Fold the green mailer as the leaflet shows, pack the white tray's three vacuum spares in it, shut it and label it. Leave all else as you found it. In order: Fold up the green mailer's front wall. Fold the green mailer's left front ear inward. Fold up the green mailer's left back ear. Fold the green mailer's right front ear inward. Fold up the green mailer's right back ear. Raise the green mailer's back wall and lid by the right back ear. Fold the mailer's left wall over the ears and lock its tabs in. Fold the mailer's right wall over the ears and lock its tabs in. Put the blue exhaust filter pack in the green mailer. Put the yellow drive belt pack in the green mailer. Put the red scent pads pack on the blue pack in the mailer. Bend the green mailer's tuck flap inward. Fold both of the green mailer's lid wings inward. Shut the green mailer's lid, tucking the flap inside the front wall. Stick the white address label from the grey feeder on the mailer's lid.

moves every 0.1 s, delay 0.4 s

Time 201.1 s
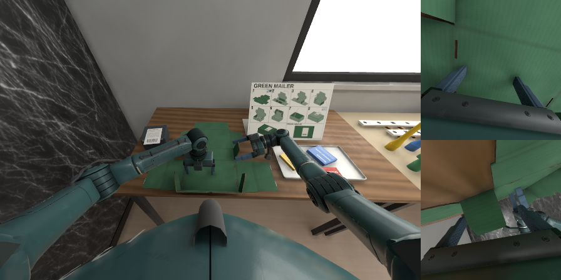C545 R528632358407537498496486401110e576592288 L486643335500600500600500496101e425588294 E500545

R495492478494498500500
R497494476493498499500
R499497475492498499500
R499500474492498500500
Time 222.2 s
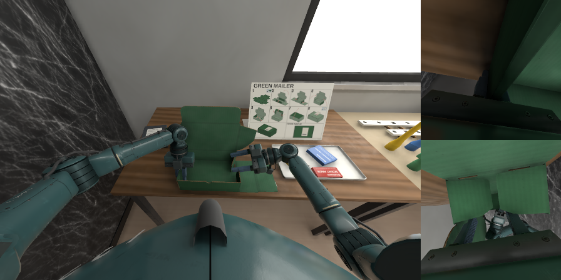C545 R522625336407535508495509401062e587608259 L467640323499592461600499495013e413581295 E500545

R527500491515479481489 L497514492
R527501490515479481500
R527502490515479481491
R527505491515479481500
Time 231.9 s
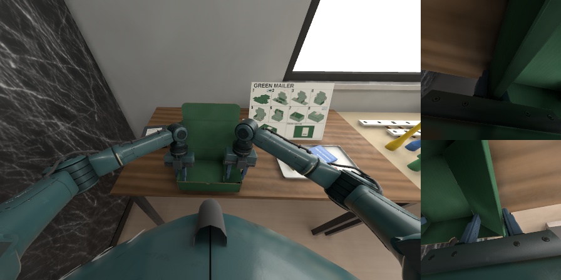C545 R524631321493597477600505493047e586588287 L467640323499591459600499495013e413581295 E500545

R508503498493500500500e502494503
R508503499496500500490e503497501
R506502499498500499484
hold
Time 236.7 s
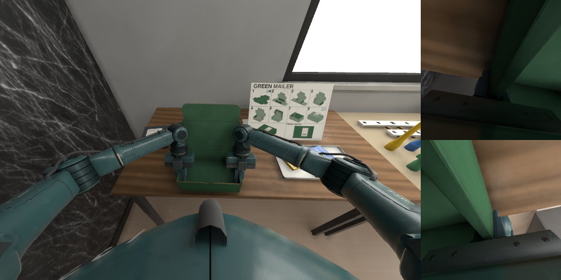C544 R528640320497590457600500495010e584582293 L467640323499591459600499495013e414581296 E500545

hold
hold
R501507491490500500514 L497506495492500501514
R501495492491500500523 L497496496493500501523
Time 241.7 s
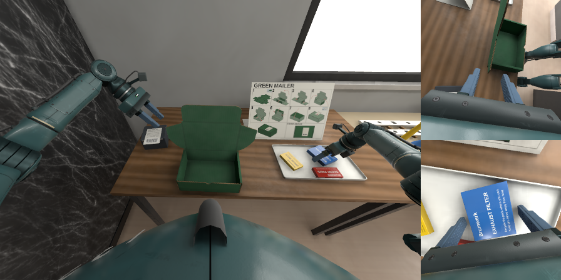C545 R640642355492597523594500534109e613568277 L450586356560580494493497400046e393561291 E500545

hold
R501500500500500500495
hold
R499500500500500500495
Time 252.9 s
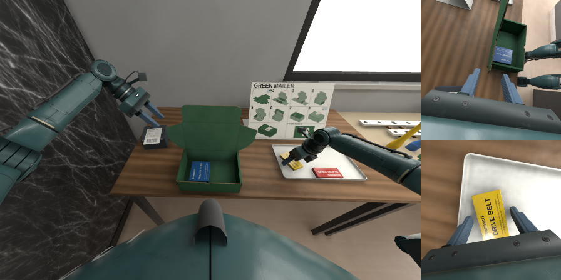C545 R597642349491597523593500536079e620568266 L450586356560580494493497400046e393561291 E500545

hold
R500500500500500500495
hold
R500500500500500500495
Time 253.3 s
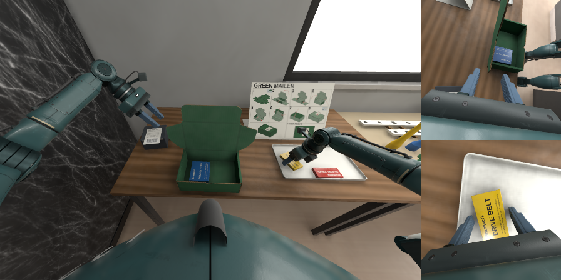C545 R597642349491597523593500536071e620568266 L450586356560580494493497400046e393561291 E500545

hold
R500500500500500500495
hold
R500500500500500500495
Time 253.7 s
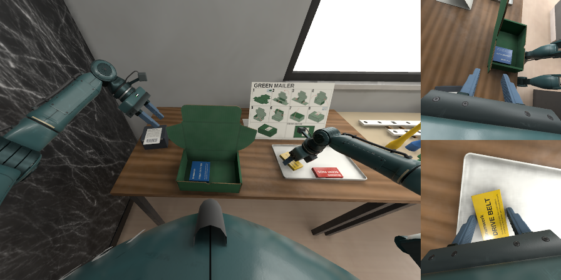C545 R597642349491597523593500536061e620568266 L450586356560580494493497400046e393561291 E500545

hold
hold
hold
R484490495500504500495
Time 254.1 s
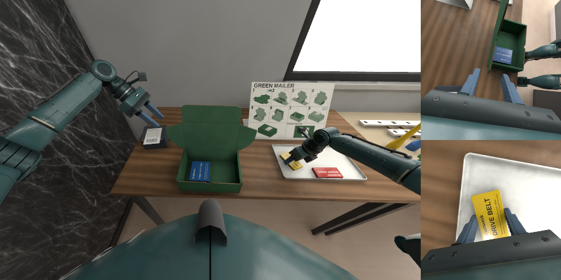C545 R597642349491597523593500536055e620568266 L450586356560580494493497400046e393561291 E500545

R467480490500507500500
R452479485500508499500
R445484482499508500500e496499508
R441486480499507500500
R442482480500507500500
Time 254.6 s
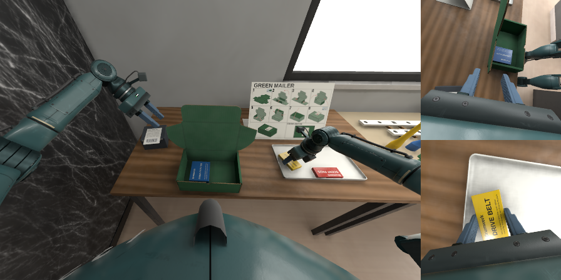C545 R593639348492597523594500533054e620567266 L450586356560580494493497400046e393561291 E500545

R443477480500507500500
R445473481500508501500
R447470483499508501500
R447470486499509500500
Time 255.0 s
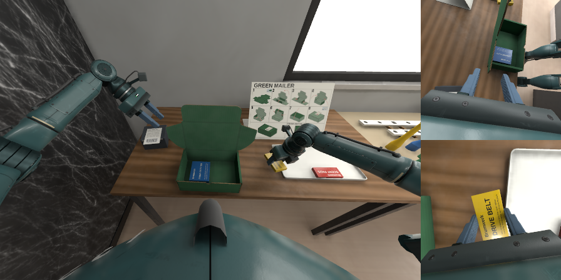C545 R569632340495597524597499522053e619567268 L450586356560580494493497400046e393561291 E500545

R444476490500510500500e463505535
R443484494500510500500e456506535
R448495498500508500500e455508529
R454503500500506500500e459509522
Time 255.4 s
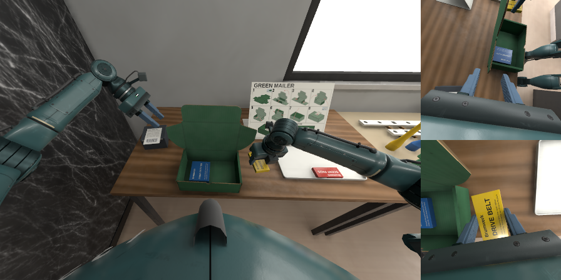C545 R546620333498597524599500511053e612570277 L450586356560580494493497400046e393561291 E500545

R463507501500505501500
R471507500500504501500
R484505500
R494502500500500500500
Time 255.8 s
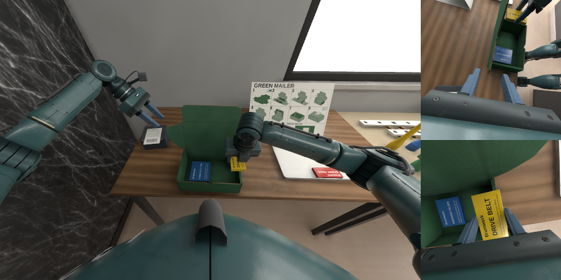C545 R523615331501597524600499497053e594573291 L450586356560580494493497400046e393561291 E500545

hold
hold
R501518500
R501535500
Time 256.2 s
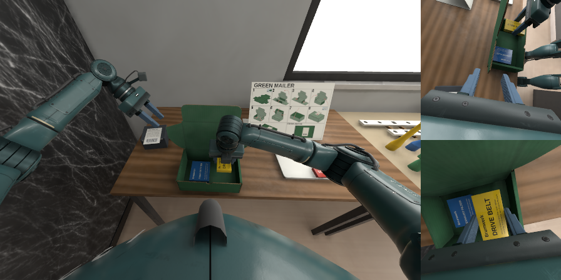C545 R513617331502597525600500493053e583576296 L450586356560580494493497400046e393561291 E500545

R501543499
R501540499
R500531499
R500521500
R500515500e499502498
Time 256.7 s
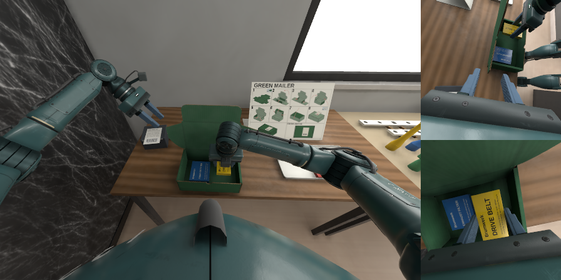C545 R513624331502597524600500493053e583579294 L450586356560580494493497400046e393561291 E500545

R500513500500500500518
R500508500
hold
hold
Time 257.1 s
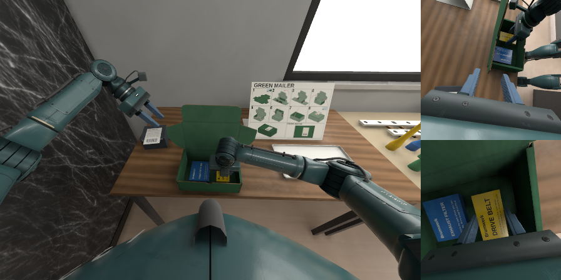C545 R513638331502597524600500493053e582584291 L450586356560580494493497400046e393561291 E500545

hold
L500500500
hold
hold
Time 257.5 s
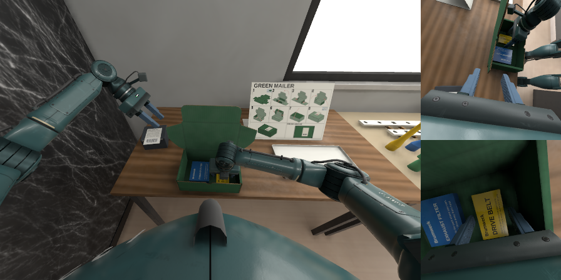C545 R513642331502597524600500493071e582585291 L450586356560580494493497400046e393561291 E500545

R498477501
R496454501
R496445501500501500500
R501450500500503500500e500480512
R518463502500512500500
R537478504499522500500
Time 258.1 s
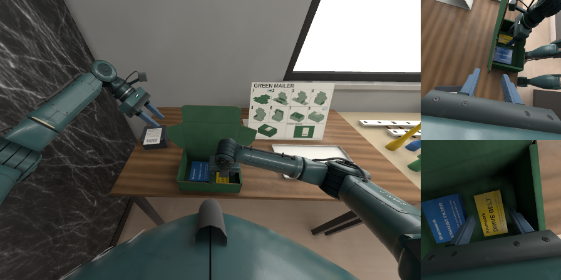C545 R512635331502597525600500493071e582584291 L450586356560580494493497400046e393561291 E500545

R551489503499526500500
R558494503500526500503
R563499502500525499500
R565503501500524499500e540493474
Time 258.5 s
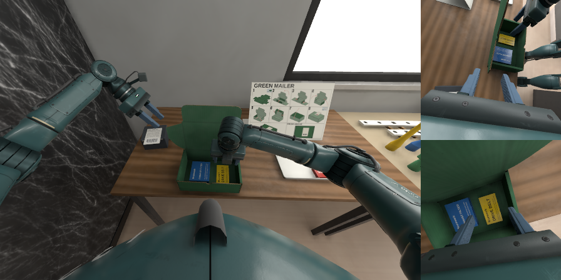C545 R517617332505597524598500481071e584576295 L450587356560580494493497400046e393561291 E500545

R566507500500523500500e539491471
R566508500500521500500e536490469
R565510500499520500500e532490469
R565511500500520499500
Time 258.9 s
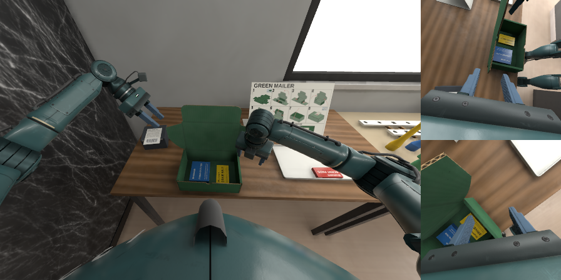C545 R542615333513597520584500446074e598575287 L450586356560580494493497400046e393561291 E500545

R565511500500520499500
R566510500500520500500
R566509500500520500500
R566508500500521500500
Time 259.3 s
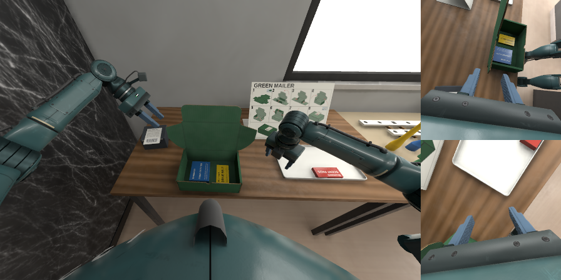C545 R570618332518597515563500422074e613571274 L450586356560580494493497400046e393561291 E500545

R565507500500523500500
R565504501500524499500e507490491
R560501501500524499500e504491496
R551499501500521499500
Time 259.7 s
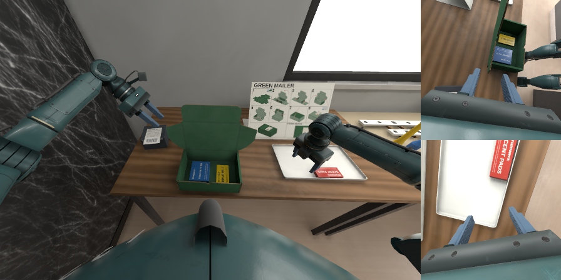C545 R599622332522597509537500407074e622566262 L450586356560580494493497400046e393561291 E500545

R530499501500513500500
R511500501
hold
R499500500
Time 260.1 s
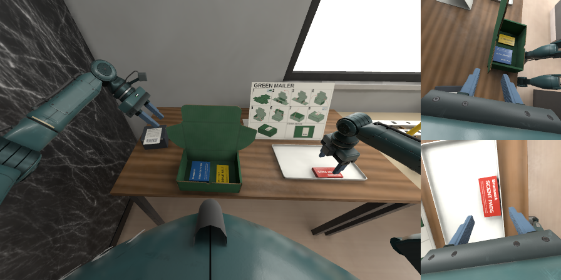C545 R625624332524597500503500400074e625563258 L450586356560580494493497400046e393561291 E500545

hold
hold
R484510506
R467520511500499500500
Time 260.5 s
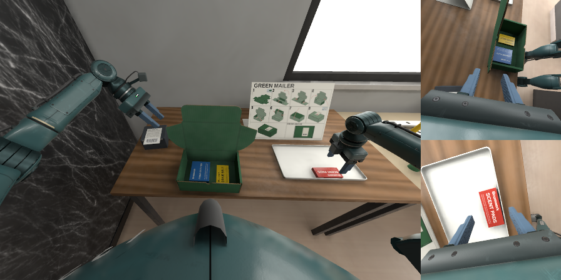C545 R631624332524597499495500400074e625562258 L450586356560580494493497400046e393561291 E500545

R459525514500498500500
R464523513
R477521508500499500500
R491519503
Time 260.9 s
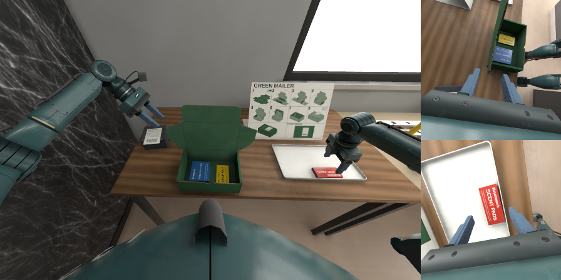C545 R626627334524597499495500400074e624563260 L450586356560580494493497400046e393561291 E500545

R500518501
R503515500
R508509501
R513504502
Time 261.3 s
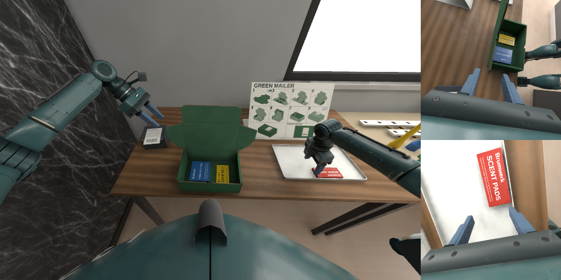C545 R614636338524597499497500400074e619571266 L450586356560580494493497400046e393561291 E500545

R516501504
R516499505
R516499505
R516500505
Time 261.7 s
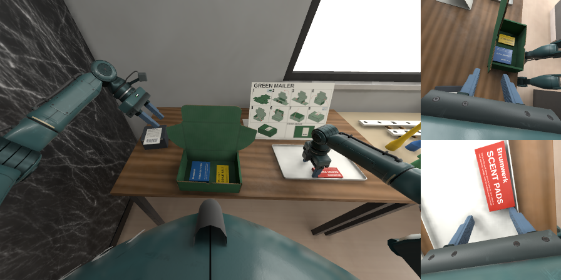C545 R616642338524597499497500400074e617573267 L450586356560580494493497400046e393561291 E500545

R516500506
R515500506
R509500503
R503500501
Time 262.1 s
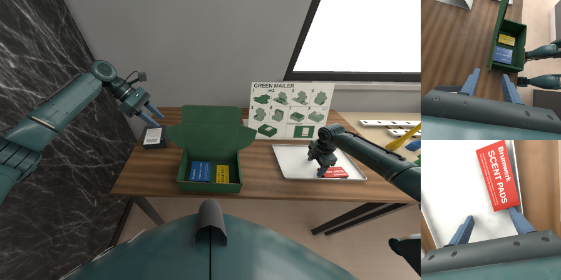C545 R623642340524597499497500400074e617573267 L450586356560580494493497400046e393561291 E500545

hold
hold
R500500492
R501500485e511493486
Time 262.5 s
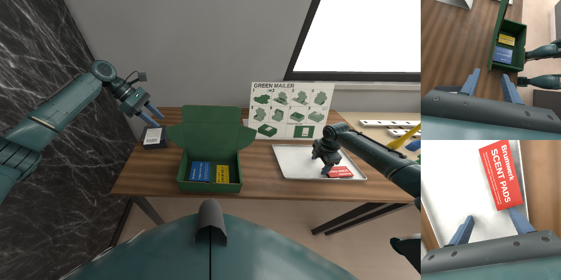C545 R628642342524597499497500400074e616572269 L450586356560580494493497400046e393561291 E500545

R506500487
R510500495
R513500499500500500500
R514497500
R512486499500499500500
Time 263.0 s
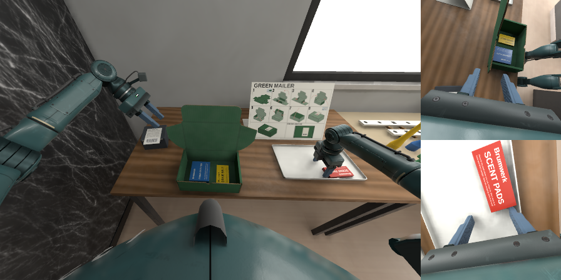C545 R628642338524597499497500400074e618571266 L450586356560580494493497400046e393561291 E500545

R512476499500498500500
R526480497500496500500
R542490495500493500500
R550496494500492500500
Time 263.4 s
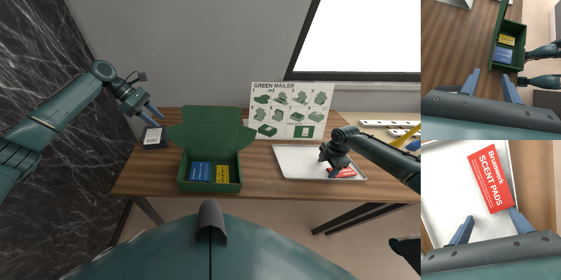C545 R633641337524597499498500400074e620570265 L450586356560580494493497400046e393561291 E500545

R548496494500492500500
R530497497
hold
hold
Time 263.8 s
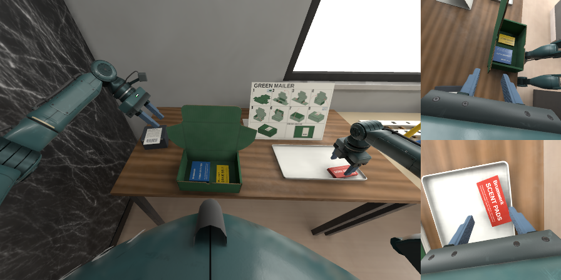C545 R647634335524597501505500400074e622566262 L450586356560580494493497400046e393561291 E500545

hold
R500501499
hold
R500504502500499500500
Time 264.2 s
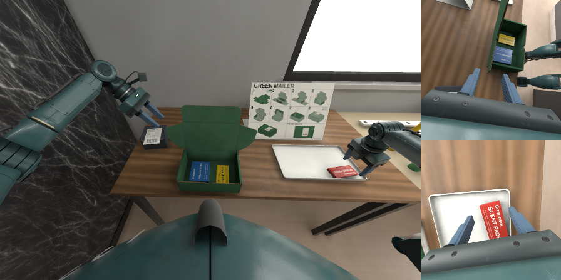C545 R657633334524597502511500401074e623565262 L450586356560580494493497400046e393561291 E500545

R501510505500497500500
R502514506
R502514504
R500512502
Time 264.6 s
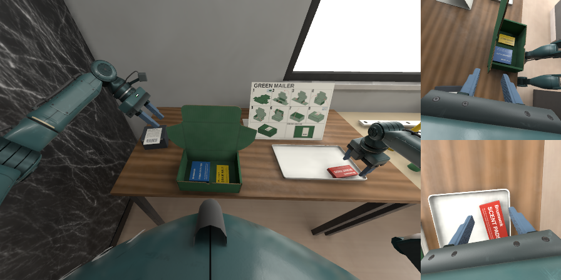C545 R657633334524597502511500401074e623565262 L450586356560580494493497400046e393561291 E500545

R500512500500499500500
R500509500
hold
hold
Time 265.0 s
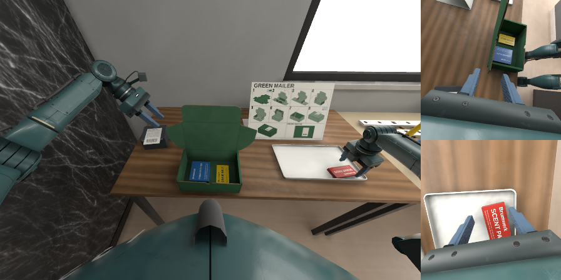C545 R658639336524597503513500401074e620567265 L450586356560580494493497400046e393561291 E500545

R500500500501500500495
hold
hold
R500500501500500500495
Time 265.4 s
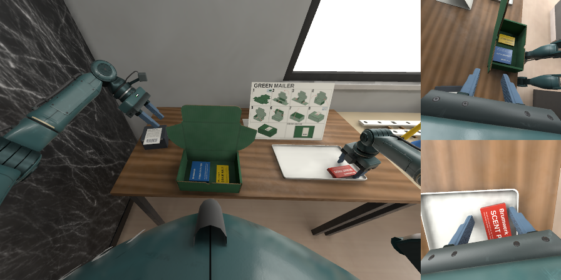C545 R658641336524597503514500401074e619569266 L450586356560580494493497400046e393561291 E500545

hold
R500500500500500500495
hold
R500500500500500500495
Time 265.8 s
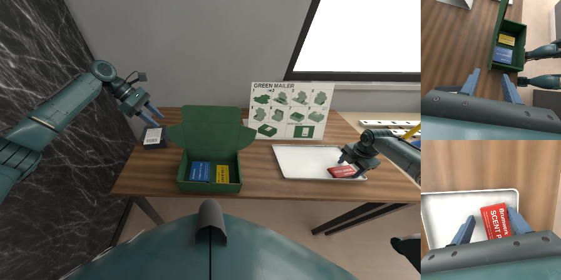C545 R658642336524597504514500401065e620569266 L450586356560580494493497400046e393561291 E500545

hold
R500500500500500500495
hold
R500500500500500500495
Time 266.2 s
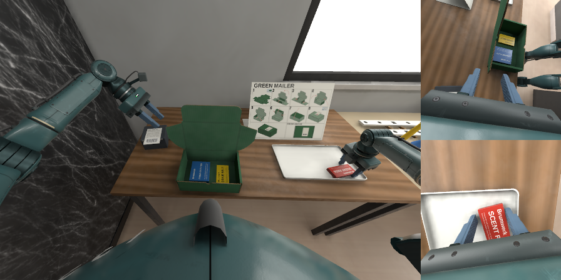C545 R658642336524597504514500401055e619569266 L450586356560580494493497400046e393561291 E500545

hold
R500500500500500500495
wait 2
R485491500500493500500
R467482499500486500500
R452481497500484500500e515486479
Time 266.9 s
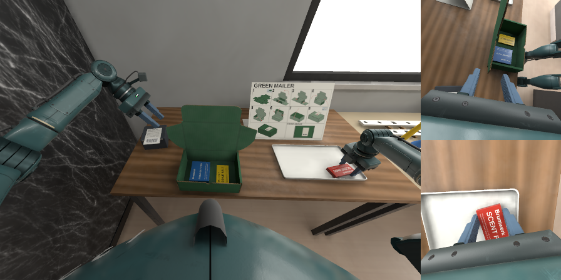C545 R658642336524597504514500401050e619569266 L450586356560580494493497400046e393561291 E500545

R443485496499486500500
R437489497499487500500
R434490496499487501500
R432489496499487501500
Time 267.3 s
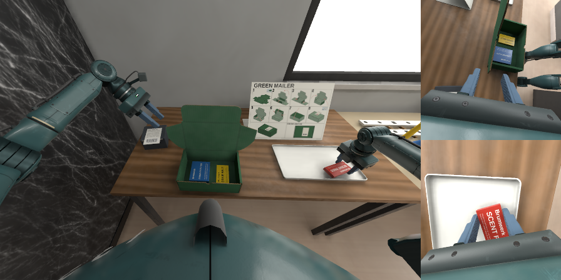C545 R649637336524597507527501404050e622567261 L450586356560580494493497400046e393561291 E500545

R432489497500487501500
R432488497500487500500
R433487497500487500500e491506517
R433486497499486500500
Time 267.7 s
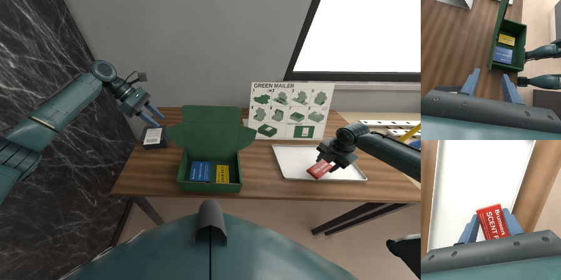C545 R622632335522597511545500411050e625564257 L450586356560580494493497400046e393561291 E500545

R434485498499486501500
R434484498500485501500
R435483499500484500500
R435483500500483500500
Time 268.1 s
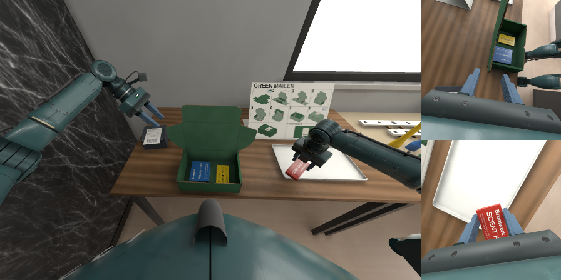C545 R593626334520597516562500421050e623567261 L450586356560580494493497400046e393561291 E500545

R434484501500482500500e468506534
R434487503500482500500
R433490505500482501500
R434495505499484501500
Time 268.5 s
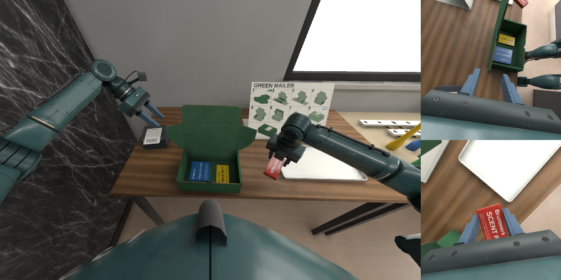C545 R565619334516597519578500437050e614571272 L450586356560580494493497400046e393561291 E500545

R435498506500485500500
R439500506500486500500e455500524
R444502505500488501500e458498519
R451503505501490501500
